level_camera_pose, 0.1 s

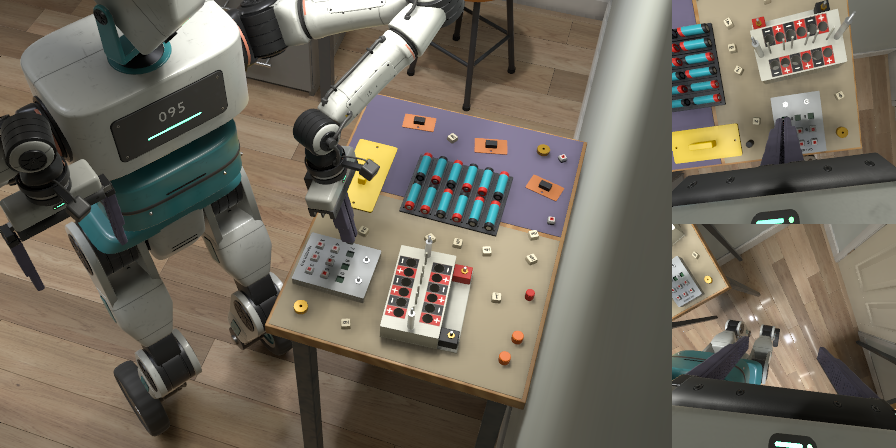R -408 1091 761, 0 100 0, -80 0 -59, 128. L 1 1298 953, 19 98 -7, -32 0 -95, 3. Base. Camera 1384, -1 80 60, 100 2 0
R398773440500600500420500441128 L500824488519598493468500405003 B500500500

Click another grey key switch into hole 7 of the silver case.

L500826488519598493468500405000
